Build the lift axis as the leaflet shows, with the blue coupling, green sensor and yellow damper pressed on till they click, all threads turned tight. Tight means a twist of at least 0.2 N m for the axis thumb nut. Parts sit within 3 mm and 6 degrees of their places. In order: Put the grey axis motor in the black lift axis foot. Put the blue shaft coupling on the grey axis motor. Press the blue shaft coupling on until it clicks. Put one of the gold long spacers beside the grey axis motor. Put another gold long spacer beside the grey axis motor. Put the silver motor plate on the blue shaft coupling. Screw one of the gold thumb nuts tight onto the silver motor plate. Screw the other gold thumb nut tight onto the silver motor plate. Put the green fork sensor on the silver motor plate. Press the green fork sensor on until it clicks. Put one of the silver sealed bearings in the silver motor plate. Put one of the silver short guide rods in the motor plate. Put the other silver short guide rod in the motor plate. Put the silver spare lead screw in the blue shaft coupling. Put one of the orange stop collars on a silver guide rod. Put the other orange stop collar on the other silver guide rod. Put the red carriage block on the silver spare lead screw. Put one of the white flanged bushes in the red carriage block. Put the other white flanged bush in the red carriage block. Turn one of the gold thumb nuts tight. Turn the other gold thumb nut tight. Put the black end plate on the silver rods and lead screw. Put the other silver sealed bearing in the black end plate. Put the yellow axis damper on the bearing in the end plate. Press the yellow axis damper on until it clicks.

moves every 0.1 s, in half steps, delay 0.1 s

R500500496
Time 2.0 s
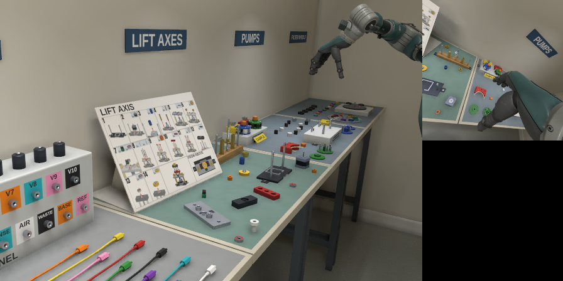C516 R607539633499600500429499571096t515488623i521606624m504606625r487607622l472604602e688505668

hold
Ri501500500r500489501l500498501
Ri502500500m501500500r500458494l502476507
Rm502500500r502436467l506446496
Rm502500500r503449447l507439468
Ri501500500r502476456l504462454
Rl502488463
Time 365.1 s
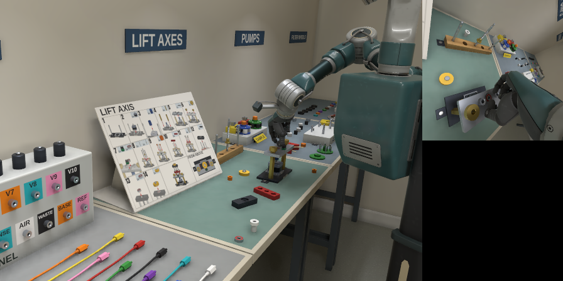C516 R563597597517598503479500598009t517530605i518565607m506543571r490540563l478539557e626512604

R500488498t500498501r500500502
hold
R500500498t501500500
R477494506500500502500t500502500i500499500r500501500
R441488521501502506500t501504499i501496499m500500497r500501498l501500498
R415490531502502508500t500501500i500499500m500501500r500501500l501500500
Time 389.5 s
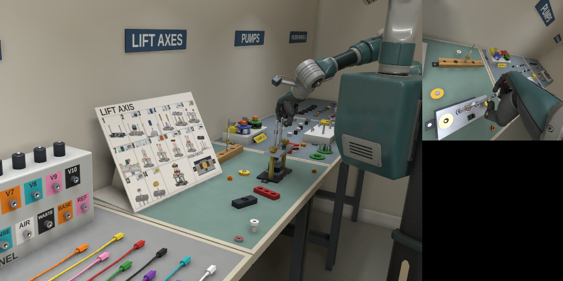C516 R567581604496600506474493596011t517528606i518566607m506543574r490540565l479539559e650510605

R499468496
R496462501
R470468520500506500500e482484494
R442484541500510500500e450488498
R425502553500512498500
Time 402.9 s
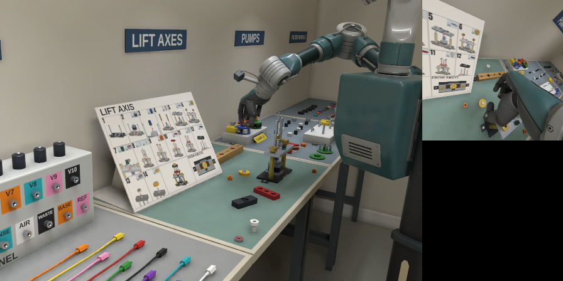C516 R531582581486599500476497597015t517525607i517569608m506544574r490540566l479539560e614509599

R480612486496554519500e424572485
R491616490499556521500
R496612491501554520500
R499592494500544516500
R501566496501530512500
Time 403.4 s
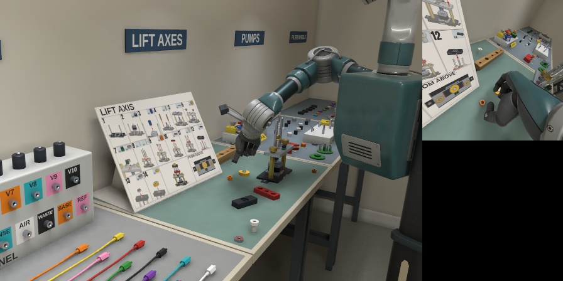C516 R526610579470595508523499597015t517525607i517569608m506544574r490540566l479539560e594528595

R501536498501516506500
hold
R501500498500502500500
R501498498
hold
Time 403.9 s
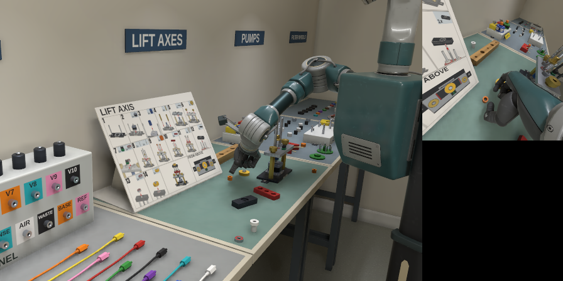C516 R526617579468594512533500594015t517525607i517569608m506544574r490540566l479539560e590536594

R498502499
R494516501
R490532502
R490538500
R490534500
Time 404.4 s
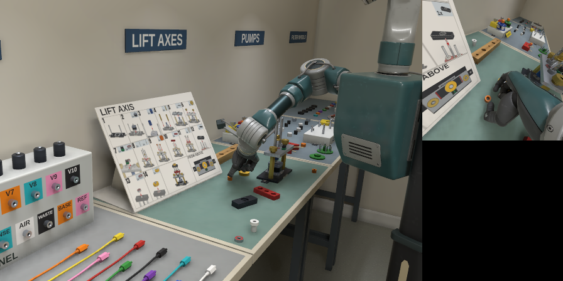C516 R524621580468594511533500594015t517525607i517569608m506544574r490540566l479539560e590538593

R492522500
R494512499
R498506499
hold
hold
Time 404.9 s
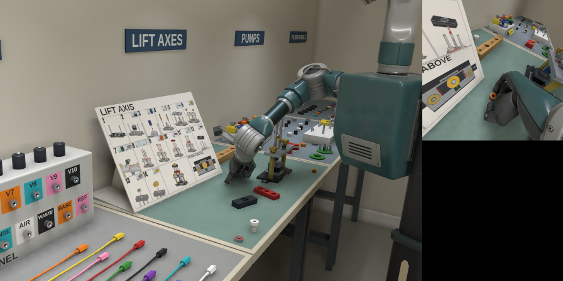C516 R523626580468594511533500594015t517525607i517568608m506544574r490540566l479539560e588542592

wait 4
Rt500503500i500497500
Rt500505500i501495500
R501500498i501495500
Ri501494500
Rt500502500i500495500
Ri500495500
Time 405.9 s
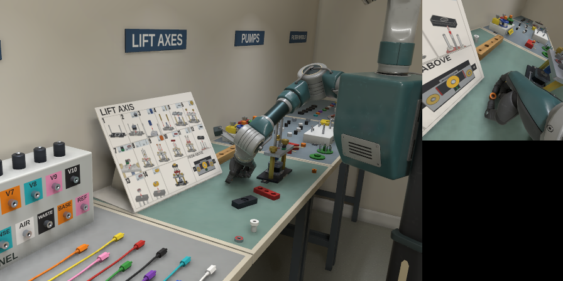C516 R523626580468594511533500594007t517530607i518562608m506544574r490540566l479539560e588542592

Rt500502500i500494500
Rt500500499i500499499
R500502498t500501498i500498498m500500499r500500499l500500499
R500502498t501503497i501497497m500500497r500500497l501500497
Rt500502499i500498499
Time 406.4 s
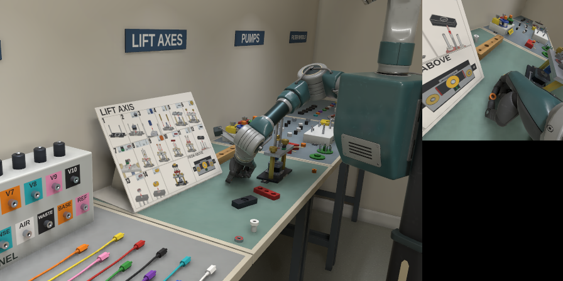C516 R523626580468594511533500594005t518531606i518559607m506544573r490540565l479539559e588542592

Rt500502500i500497499m500500497r500500497
R500500498t500501500m500500497r500500497l500500498
R500502498m500500497r500501498l500501498
hold
hold
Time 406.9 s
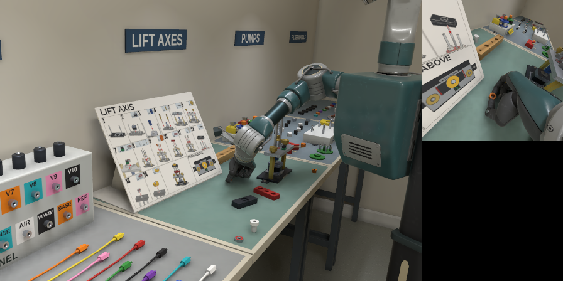C516 R523626580468594512533500594004t518532606i518559608m507544569r490540561l479540555e588542592

hold
R500500498
Rm500500499r499501499l500500499
Rt500502499i501496499m500500498r499501498
Rt500501499i501497499
Rl500501499
Rt499502499i500496498
Rt499500500i500497499
R501494498l501500500
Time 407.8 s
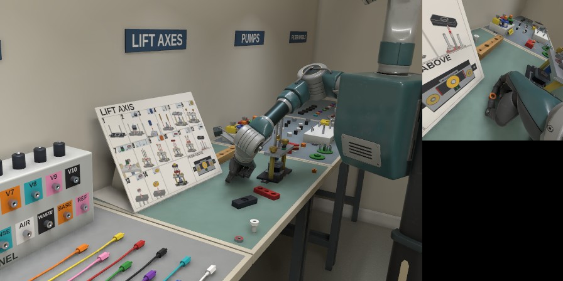C516 R523626580468594511533500594004t518532606i519559608m507544566r490542559l478541554e588542592

R501488498m500500501r500500501l501499501
R500480498t500501499
R503474497500504500500
R515448494500524500500
R528422489500546500500
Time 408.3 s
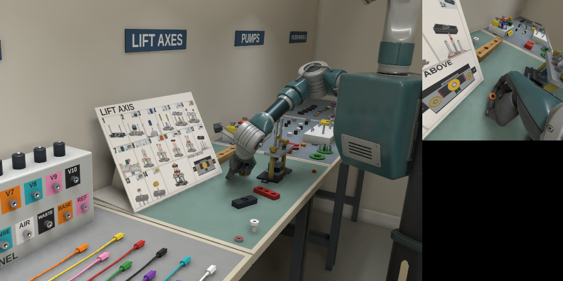C516 R523622580468594512536500593004t517532606i518559608m507544567r490542560l479540554e588539592

R545412483500558500500
R559418481500562498500e498448492
R567424486500564498500e499424486
R569424487501564498500t500502499e507414486
R567424496501562498500t501503499i501495498m500500499r500500499l500500499e517408486
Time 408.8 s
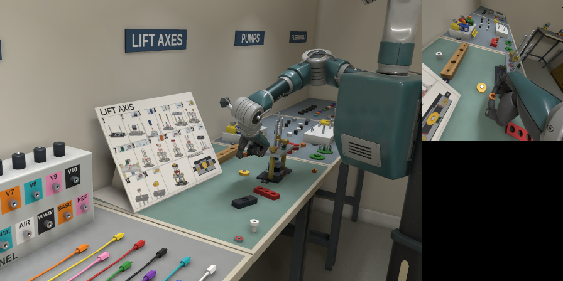C516 R535603577476594525574501568004t517532606i518559608m507544567r490542560l479540554e588528591

R564422507500562498500l500501499e528410489
R559422523500564500500t500503499m500501498r500501498l500501498e537414491
R554422534500564500500e546436503
R548424546500564500500e550456512
R543432551500560498500
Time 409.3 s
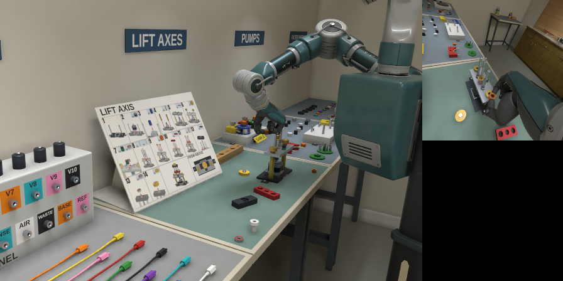C516 R552583581493594534598501519004t518532607i518559608m507545565r490542558l478541553e596507589

R536458545500550498500
R525484533500536498500
R512498516502520500500t500501499i501496498l501500501
Rm500499501r500499501
Rm500499502r500499502l501499502
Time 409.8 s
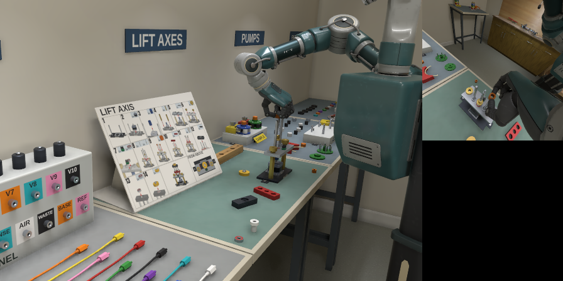C516 R560574592506594533598500480004t518532607i519559608m507545565r490542558l479541553e605504593

hold
hold
hold
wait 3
R499504496
R497508495500500502500
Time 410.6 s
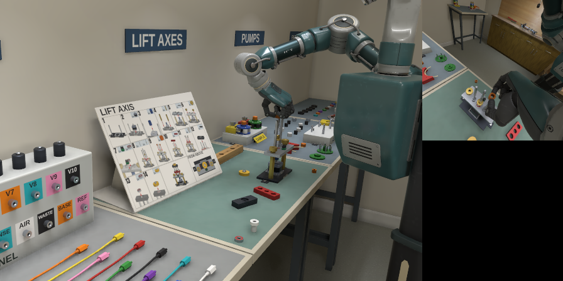C516 R560574591506594534598500481004t518532607i519559608m507544567r490541560l479540555e605504593

R497510495
R499512494
R499512496
R499510496
hold
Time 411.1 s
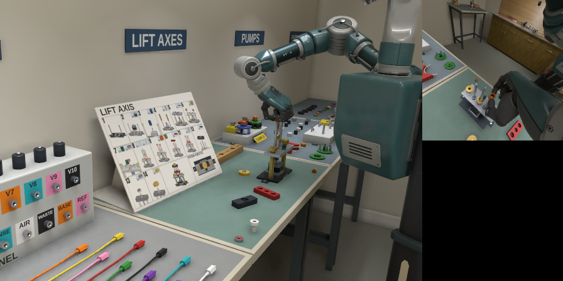C516 R560577591505594534598501481004t518532607i519559608m507544567r490541560l479540555e604505593

hold
hold
R501526498502500501500
R501552498
R500568498
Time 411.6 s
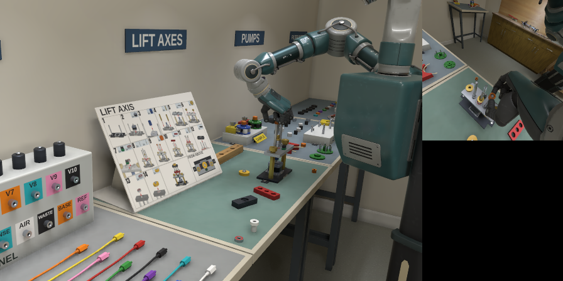C516 R560581591505594534598502481004t518532607i519559608m507544567r490541560l479540555e604506593

R499566496
R499564496
R501560496
R499542496
R501524496i500497498m500500501
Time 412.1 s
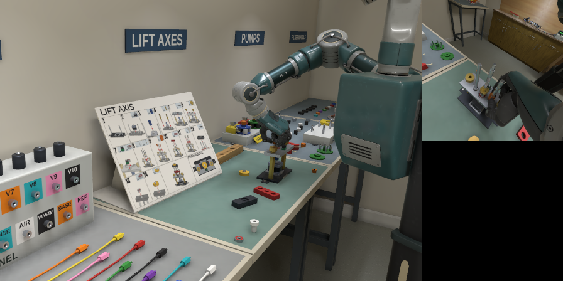C516 R560597591505594535598502481004t518532607i519559608m507544567r490541560l479540555e600516595

Rt500501500i500499500m500500501
Rt500499500i500501500m500500499
Rt500498500i500501500m500500499
R500500498t500497500i500502500
Rt500497500i500503500
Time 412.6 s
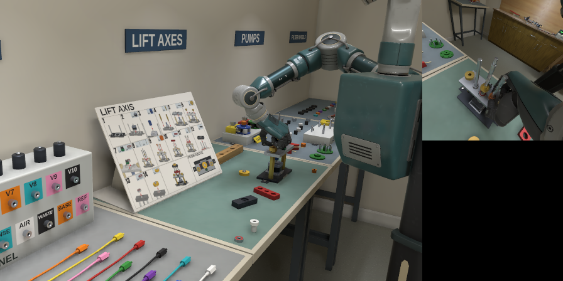C516 R560599591505594535598502481006t518531607i518560608m507544567r490541560l479540555e599517596

Rt499495501i499507500m500500501r500500501l500500501
Rt499497500m500500504r500499503l500500502
Rt500499499i499504499m500500506r500499504l500499504
Rt500501499r500499503
Rm500500503r500500502
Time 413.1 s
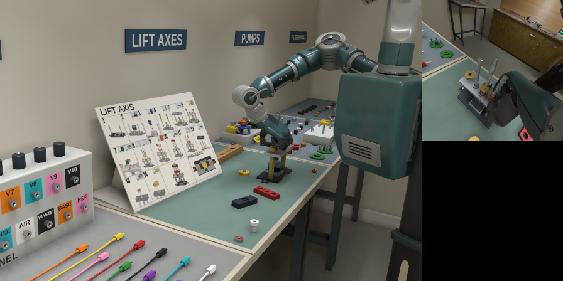C516 R560599591505594535598502481013t517527607i517567608m507543572r490540563l479539557e600517596

Rm500500502r500500502l500500501
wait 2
R497490497l501500501
R497474497
R498442499
R500412498e518448489
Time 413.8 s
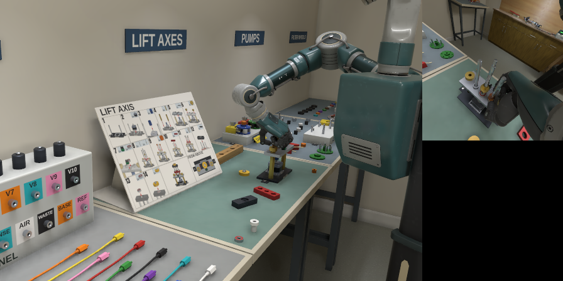C516 R559597591505594535598502481013t517527606i517567608m507543574r490540566l479539560e600516595

R501394498e521440485
R507396494500498500500t500498500i500501500
R534420488500488500500
R564446484500474500500e563442497
R591472501500468498500e580428489
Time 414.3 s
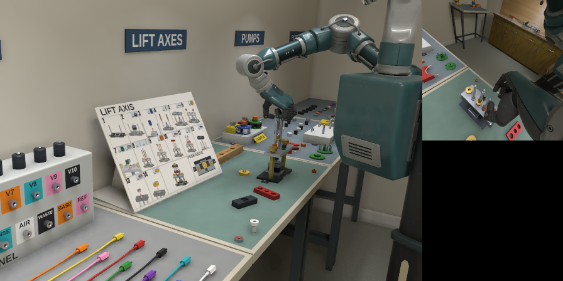C516 R562574590503594535599503484014t517526606i517568608m507543574r490540566l479539560e608502593

R601486525500468498500e594434489
R601498541500468498500e606466505
R598508546500466498500e611494518
R587532543500466498500
R573558536502468500500e583542535
